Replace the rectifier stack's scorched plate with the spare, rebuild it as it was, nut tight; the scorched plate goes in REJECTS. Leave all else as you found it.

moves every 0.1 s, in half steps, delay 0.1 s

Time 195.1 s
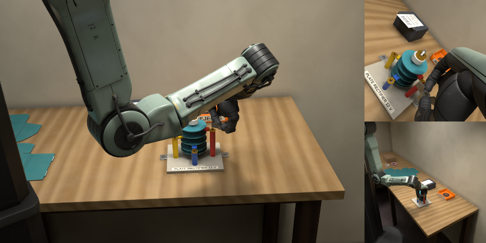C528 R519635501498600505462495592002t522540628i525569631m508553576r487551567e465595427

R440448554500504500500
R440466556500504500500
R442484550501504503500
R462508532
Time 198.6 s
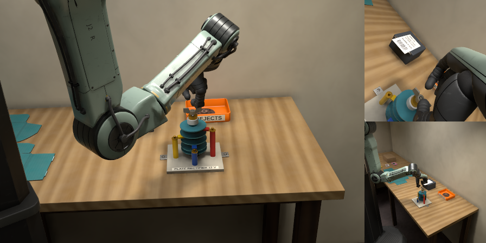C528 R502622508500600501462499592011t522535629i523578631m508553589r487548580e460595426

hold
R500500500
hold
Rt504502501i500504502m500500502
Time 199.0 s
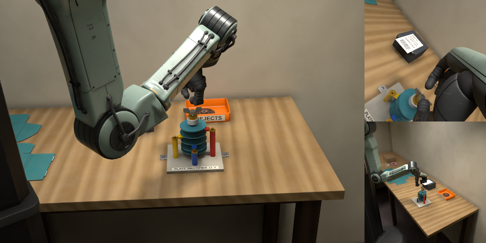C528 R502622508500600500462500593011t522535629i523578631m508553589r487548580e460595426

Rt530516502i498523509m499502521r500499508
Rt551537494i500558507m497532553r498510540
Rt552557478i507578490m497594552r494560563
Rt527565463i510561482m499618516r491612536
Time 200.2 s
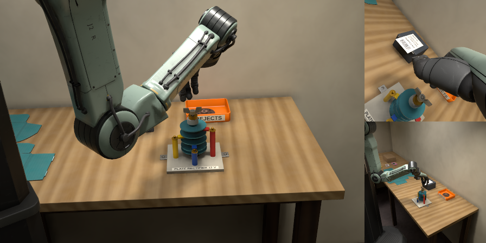C528 R502622508500600500462500592000t557590606i522588654m507576635r481587639e460595426

Rt478474493i501484496m501489470r503481458
Rt490489497i500496499m501498490
Rt492497494i501496499r500500493
R500508500t496499497m500500499
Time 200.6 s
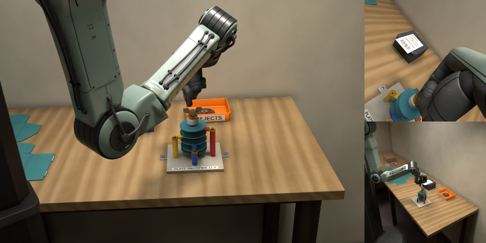C528 R502622508500600500462500592000t530553600i523559650m508553590r486548583e460595426

R500524500t497500496
R500534500
R500534500
R491524509
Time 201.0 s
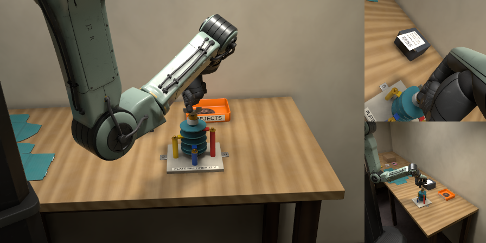C528 R502627508500600500462500592000t527553597i523558649m508552590r486548580e459595425

R474512527
R474502543
R494500552
R520500547
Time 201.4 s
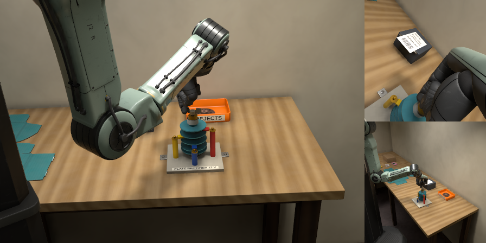C528 R498629516500600499462501592000t527553597i524556648m508552590r486548580e460595428

R544500531i499502501
R553500507i499503501
R548500479
R530498457
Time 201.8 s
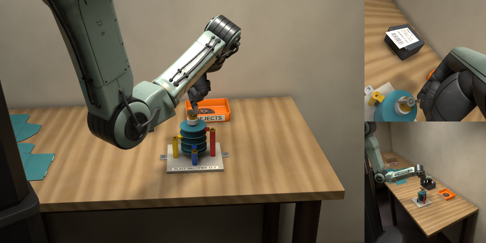C528 R508630518500600500462500592000t527553597i523560650m508552590r486548580e466594433

R507500447
R480500453i500497499
R458500468
R449502490i501495499
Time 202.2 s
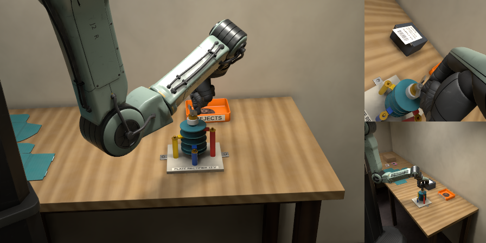C528 R505629509500600500462500593000t527553596i523560650m508552590r486548580e460595426

R447502517i500496499
R464502540
R489500553
R518500551
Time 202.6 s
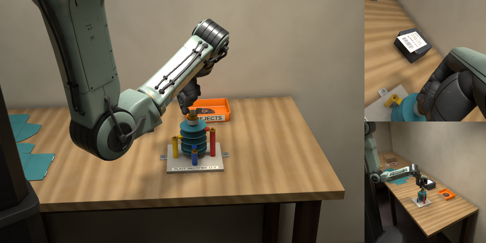C528 R498630514500600500462501593000t527553596i524553647m508552590r486548580e459595425

R541500537i499504501
R551500510i499504502
R549500481
R534500459i499502501
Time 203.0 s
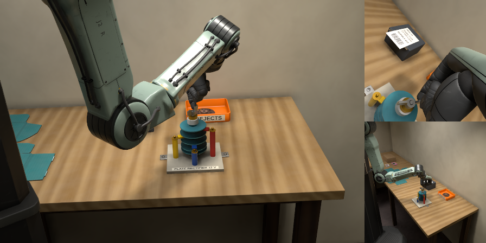C528 R506630519500600500462500592000t527553596i523559649m508552590r486548580e465594433

R510500449i500499500
R486500451i500498499
R462502465
R448502487i500496499
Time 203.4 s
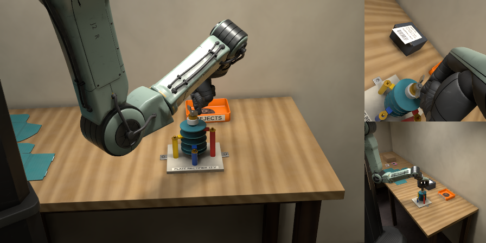C528 R506630509500600500462500593000t527553596i523557649m508552590r486548580e461595427

R447502514
R461500522
R483500514
hold
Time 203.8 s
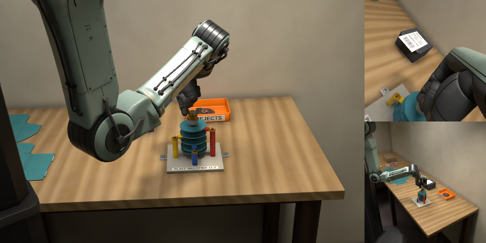C528 R498630511500600500462501593000t527553596i524555648m508552590r486548580e458595424

R501500503
Ri499503501
R501502514
R504502539i499503501
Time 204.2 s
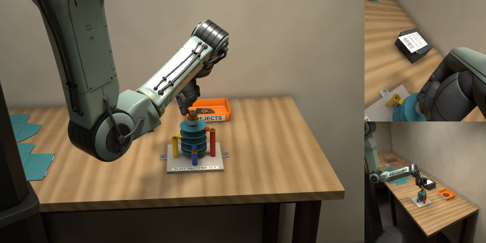C528 R498630512500600500462500593000t527553596i523556648m508552590r486548580e458595425

R518502546i499504501
R539500537
R549500515
R551500487i499504501
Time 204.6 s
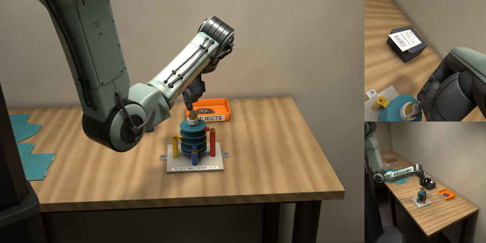C528 R504630520500600499462500592000t527553597i523557649m508552590r486548580e465594432

R538500464
R515500449
R488500448
R465500460
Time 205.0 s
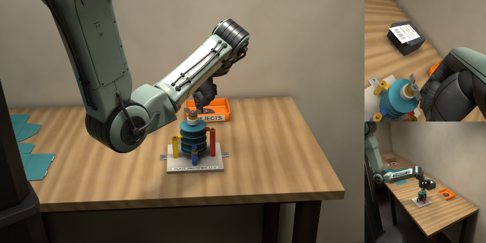C528 R509630512500600500462500593000t527553596i523560650m508552590r486548580e465595431

R450500484
R447502509
R458502534
R483500552
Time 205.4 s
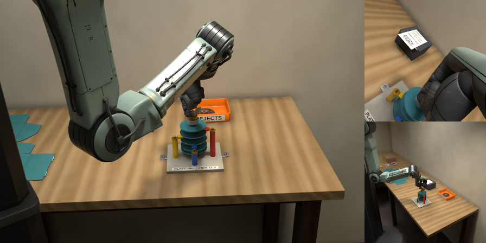C528 R498630511500600500462500593000t527552597i523557649m508552590r486548580e458595425

R509500553
R534500542
R549500518
R553500491
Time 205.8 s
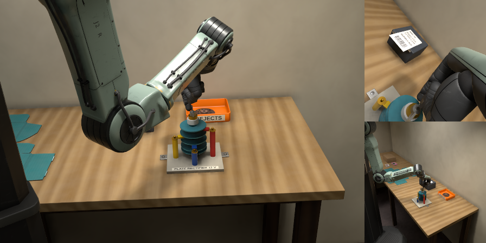C528 R504630520500600499462501592000t527552597i523558649m508552590r486548580e465594432

R540500465i499504501
R519500449
R491500450
R468500459
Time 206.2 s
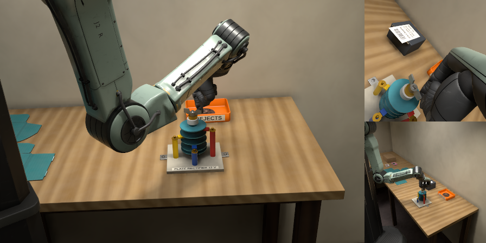C528 R509630511500600500462500593000t527553596i523560650m508552590r486548580e463595429

R452500480
R447502505i500501500
R455502523i499502501
R475500532
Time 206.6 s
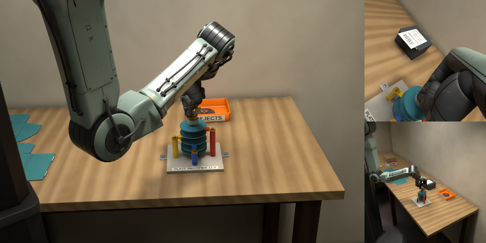C528 R500630510500600500462500593000t527553597i523557649m508552590r486548580e458595425

R494500536
R504502534i499504501
R511500529i499504501
R518500526
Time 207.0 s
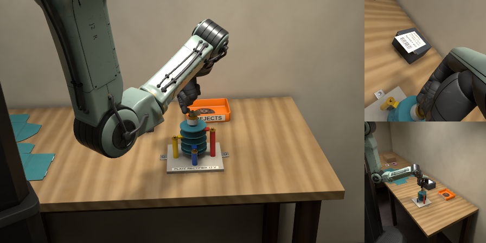C528 R498631516500600499462501592000t527553596i524552647m508552590r486548580e460595427

R518500521
Ri498508503
R510498508i498509504
Ri498510504
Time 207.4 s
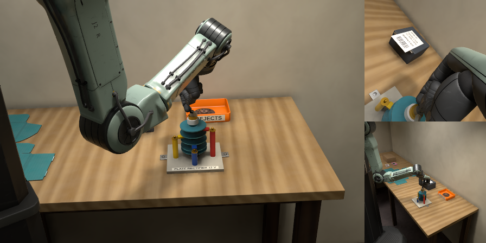C528 R500631518500600499462501592000t527553596i524551646m508552590r486548580e462595430

Ri498511504
R504494505i498512504
R494486499i498511503
R491466495i498511503
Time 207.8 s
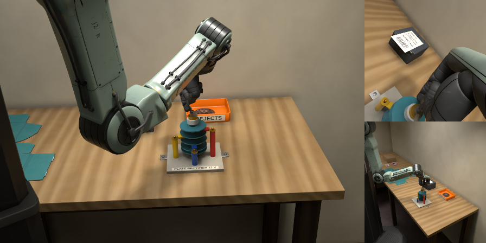C528 R499629518500600500462500593000t527553597i523560650m508552590r486548580e462595429

R500444496
R515426497i500499500
R534416501i501495499
R544420499i501495498
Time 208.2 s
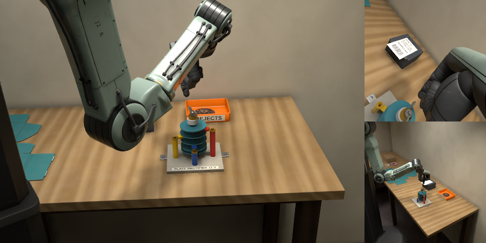C528 R502614518500600500462500593000t527553596i523561650m508552590r486548580e467594434

R543430501
R531452501i500499500
R514478499
hold
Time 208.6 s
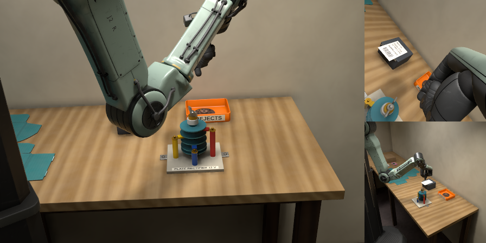C528 R509603518500600500462500593000t527553596i523558649m508552590r486548580e473592440

hold
hold
Rt500500502i500503501
Rt499499517i499517504m500501511r500499506
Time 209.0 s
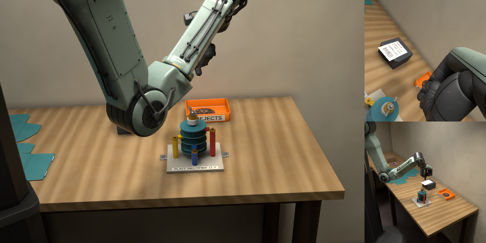C528 R509603517500600500462500592000t527553597i523558649m508552590r486548580e474592440

Rt496481543i500543505m498516539r499503530
Rt493448549i501554501m497551556r497534559
Rt494437532i504550496m498567545r497567557
Ri505528495m500556520r499567533
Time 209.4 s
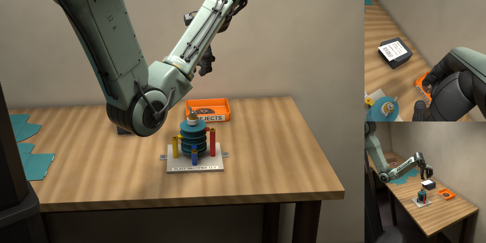C528 R509603517500600500462500592054t522521647i523606653m505582641r485563628e474592440

Rt499481498m500524503r500546506
Rt500494498m500510499r500519498
Rr500509499
Ri500501500
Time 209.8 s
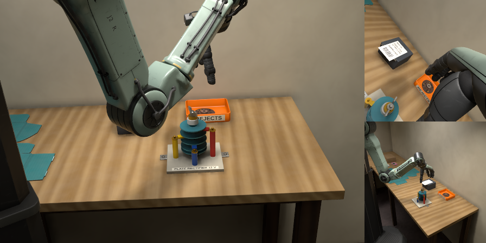C528 R509603517500600500462500592115t520488648i528625649m505624650r484624645e474592440

Rr500502500
hold
hold
hold
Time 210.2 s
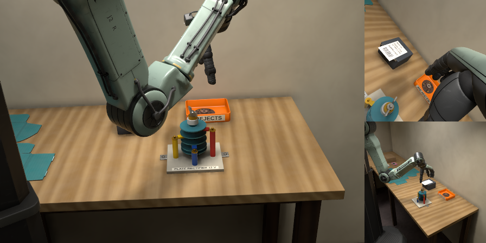C528 R509603517500600500462500592115t520487647i527624650m505625650r484626645e474592440

hold
hold
hold
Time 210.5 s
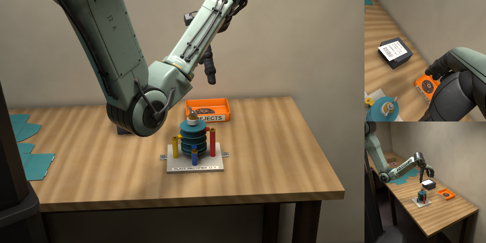C528 R509603517500600500462500592115t520487647i527624650m505625650r484626645e474592440

hold
hold
hold
hold
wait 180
done
